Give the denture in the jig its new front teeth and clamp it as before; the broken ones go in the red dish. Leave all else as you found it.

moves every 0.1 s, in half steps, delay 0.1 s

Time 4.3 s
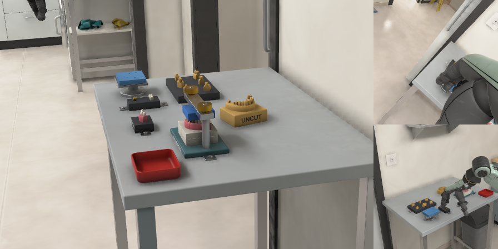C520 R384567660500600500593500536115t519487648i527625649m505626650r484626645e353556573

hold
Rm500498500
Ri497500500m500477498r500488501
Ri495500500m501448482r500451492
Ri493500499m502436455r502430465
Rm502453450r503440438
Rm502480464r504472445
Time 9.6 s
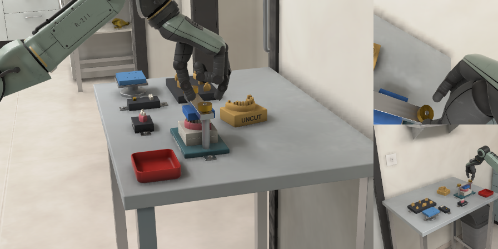C520 R506593547500600500600500495019t520530649i520585650m508552589r486548579e402573517

R500518500t500502500i500497500r500500501
R500508500t500496501
Ri500497500
Ri500497500
R500498500500480500500
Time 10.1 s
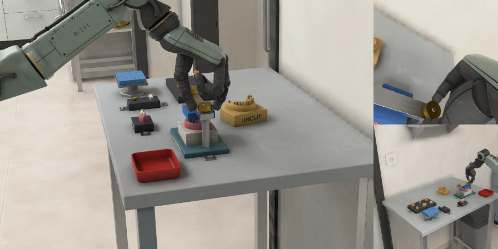C520 R506596547500600500600500495016t520531649i520580650m508552589r487548580e401573517

R500498500500450500500i500497501
R500500500500432500500t500506499i500496499m500500499r500500499
R500500500500426500500t501515497i502487497m500500497r500500497
R500500500502426501500t502522494i504480493m500500496r500500496
R499498502502428501500t501517495i503483495
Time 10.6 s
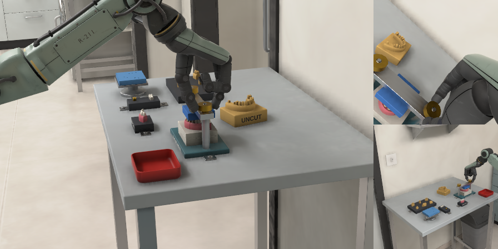C520 R506596547500600499588500547011t520535648i521578650m508552588r487548578e405572510

R499498502502450501500t500506498i501494498m500500501r500500501
Rt499498500i499501500r500500503
Ri499502500m500500502
Rt500498500i500502500m500500501
R500500500500500500500t500498500i500502500m500500501
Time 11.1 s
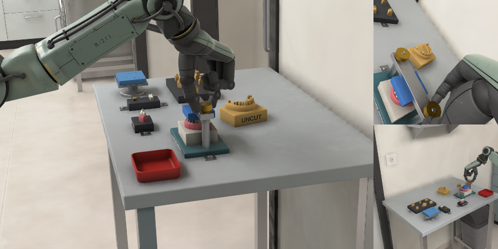C520 R506596547500600500571500570013t519533648i520579650m508552588r487548579e409569508

Rt500497500i499503500
Rt500494500i499506500
Rt500490500i499509500m500500501
Rt500488500i499511500r500500501
Rt500490500i500510500
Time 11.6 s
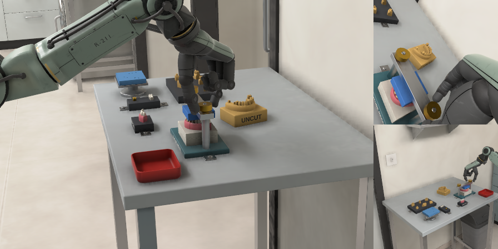C520 R506596547500600500571500570025t520525648i520587650m508552589r487548579e409569508

hold
hold
hold
hold
R502498501
R503500502
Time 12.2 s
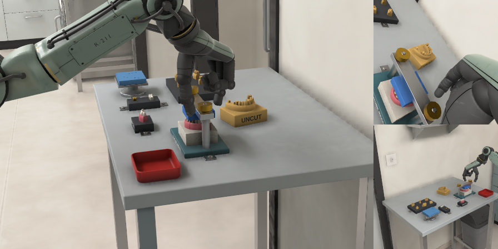C520 R506596547500600500571500570037t519517648i520595650m508552589r487548580e409569508

R504500505
R504500505
R505500506
R505502506
R505500506
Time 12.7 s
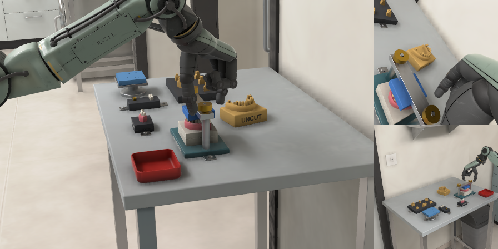C520 R507596549500600500571500570037t519517648i520595650m508552589r487548580e410568509

R506500505
R519500504
R534500505
R537498507
R531500508t499504500
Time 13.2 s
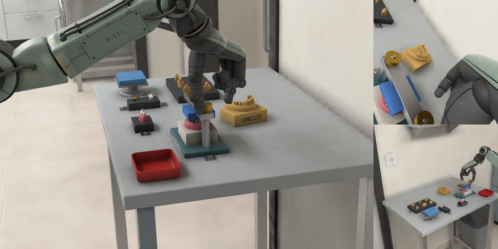C520 R514596550499600500571501570044t519510648i520595650m508552589r487548580e415564510

R523500516t500507500
R514498525t502509501
R501498530t504509501
R489498532t507509501
R478500531t510507500
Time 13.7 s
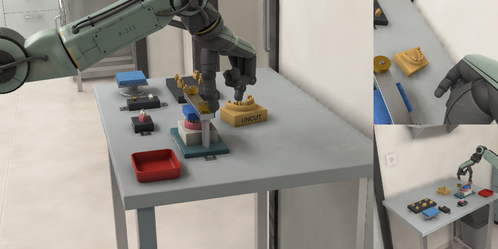C520 R516595555500600500571500570034t509521648i520595650m508552589r487548580e418561512

R470502525t514503501
R463502513t516497501
R464504499t513491501
R475504484t506489501
R488502476t500492500
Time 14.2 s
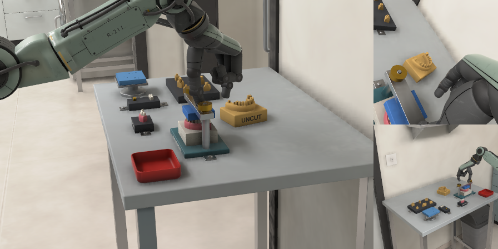C520 R509596556500600500571500570036t527519649i520595650m508552589r487548580e412566513

R500500476t494496500
R508500476t492498500
R516500477t491500500
R527500480t490502500
R531500491t490505499
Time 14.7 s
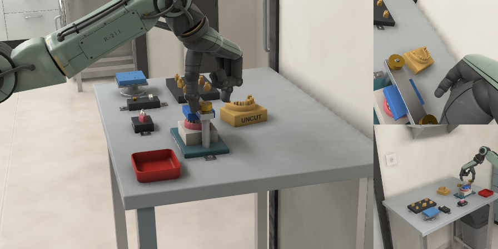C520 R511596550500600500572501570044t522510649i520595650m508552589r487548580e414565510

R532498503t492508499
R523498516t497509499
R511498525t500507500
R500500527t503504500
R492498529t505504501
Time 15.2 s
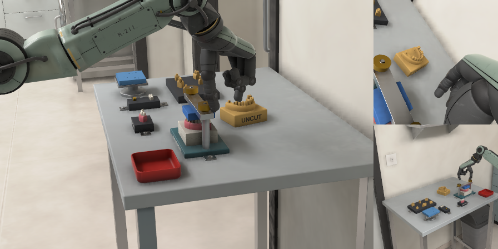C520 R517596554500600500571501570036t511518648i520595650m508552589r487548580e418561512

R481500526t508502501
R472502522t511499501
R465502511t513495501
R464504499t513489502
R475504484t509486502
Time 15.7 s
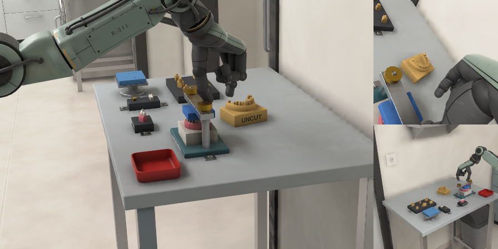C520 R510595558500600499571500570032t524523648i520595650m508552589r487548580e414565513

R486502475t503487501
R500500473t498495500
R507502473t495498500
R508502481t493501500
Rt492503499
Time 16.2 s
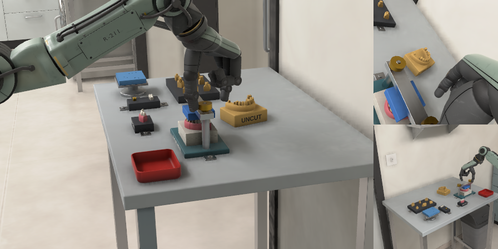C520 R510596551500600500572500570043t524512649i520595650m508552589r487548580e412566510

Rt492505499
Rt493506499
R502498501t495507499
hold
Rt497508500
